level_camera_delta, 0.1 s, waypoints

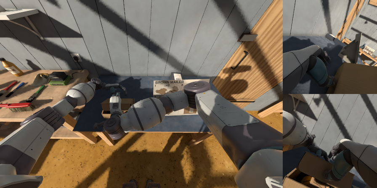R -181 556 400, -15 80 58, 1 -59 81, 55, tips 21 19 153, 30 94 155, 6 95 155. L -177 658 559, 62 51 -60, -69 0 -72, 54, tips 21 -22 153, 30 -96 155, 6 -96 155. Base. Head 0 49. Camera 1517, 0 75 66, 100 0 0

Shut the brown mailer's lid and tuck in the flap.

R500502502500500500498t500501500m500500500 L500501499500500500502t501502501i500500500m500501500 B500500500 E501500
